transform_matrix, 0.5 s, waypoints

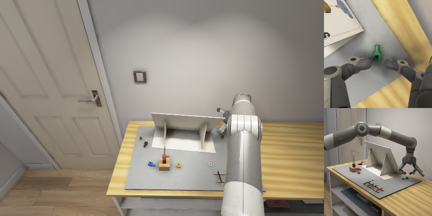R 803 -158 854, 11 14 -98, 84 -54 2, 25, tips 0 -25 158, 30 122 159, 0 23 160, -30 122 159. Base. Camera 26 170 1574, 80 12 -59, 15 -99 0
matrix: 0.529 0.842 0.108 0.803 0.831 -0.539 0.137 -0.158 0.174 0.017 -0.985 0.854; gripper: 0.025; thumb: 0.000 -0.025 0.158; index: 0.030 0.122 0.159; middle: 0.000 0.023 0.160; ring: -0.030 0.122 0.159
base: 0.000 0.000 0.000

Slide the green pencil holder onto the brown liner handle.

matrix: 0.527 0.842 0.116 0.804 0.831 -0.539 0.139 -0.157 0.179 0.024 -0.984 0.826; thumb: 0.000 -0.025 0.157; index: 0.030 0.126 0.156; ring: -0.030 0.126 0.156
